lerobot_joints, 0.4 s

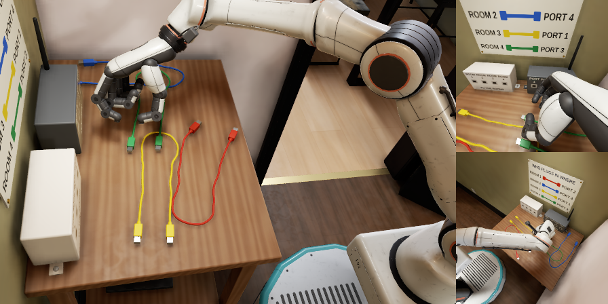R joints 50 46 64 28 77 -68, 658 -395 67, 9 52 -85, 98 -21 -2, 17, tips 24 40 155, 25 94 157, 9 62 106, -14 57 94, -30 55 85. Torso joints 374. Base. Camera 673 212 717, -25 -60 -76, -96 21 16
{"j1.pos": 49.7, "j2.pos": 45.6, "j3.pos": 64.2, "j4.pos": 28.5, "j5.pos": 76.6, "j6.pos": -68.3, "grip.pos": 12, "thumb_x.pos": 24.3, "thumb_y.pos": 39.8, "thumb_z.pos": 154.5, "index_x.pos": 24.6, "index_y.pos": 93.7, "index_z.pos": 156.5, "middle_x.pos": 8.8, "middle_y.pos": 61.7, "middle_z.pos": 105.5, "ring_x.pos": -14.0, "ring_y.pos": 57.0, "ring_z.pos": 93.8, "little_x.pos": -30.4, "little_y.pos": 55.4, "little_z.pos": 84.7, "t1.pos": 373.7, "forward.pos": 0.0, "left.pos": 0.0, "turn_left.pos": 0.0}

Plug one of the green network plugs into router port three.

{"j1.pos": 49.7, "j2.pos": 47.6, "j3.pos": 65.7, "j4.pos": 31.3, "j5.pos": 72.8, "j6.pos": -70.2, "grip.pos": 12, "thumb_x.pos": 24.6, "thumb_y.pos": 40.2, "thumb_z.pos": 154.5, "index_x.pos": 24.4, "index_y.pos": 94.0, "index_z.pos": 156.5, "middle_x.pos": 8.7, "middle_y.pos": 62.1, "middle_z.pos": 105.7, "ring_x.pos": -14.4, "ring_y.pos": 57.1, "ring_z.pos": 94.1, "little_x.pos": -29.6, "little_y.pos": 55.5, "little_z.pos": 84.2, "t1.pos": 373.7, "forward.pos": -0.1, "left.pos": -0.2, "turn_left.pos": 0.0}
